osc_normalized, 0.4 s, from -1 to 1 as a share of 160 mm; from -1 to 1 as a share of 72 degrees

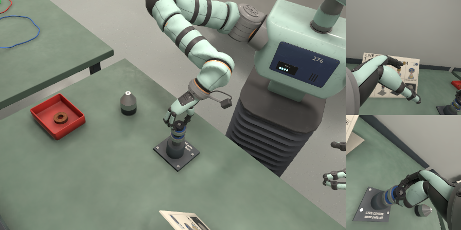R 486 -260 152, 0 2 -100, 74 -67 -1, 24, tips 10 20 104, 21 56 105, 5 57 105. L 563 96 349, 0 -84 -55, -100 5 -8, 81, tips 13 10 103, 18 -89 104, 3 -89 105. Base. Camera 993 -79 806, -61 -25 -75, -46 88 8

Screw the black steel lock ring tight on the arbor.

[-0.007, 0.006, -0.008, 0.003, 0.003, -0.369, 0.79, 0.007, 0.017, -0.008, -0.003, -0.004, -0.001, -0.001, -0.008, -0.002, 0.000, -0.002, 0.001, 0.000, 0.000, 0.000, -1.00, 0.000, 0.000, 0.000, 0.000, 0.000, 0.000, 0.000, 0.000, 0.000, 0.000, 0.000, 0.000]
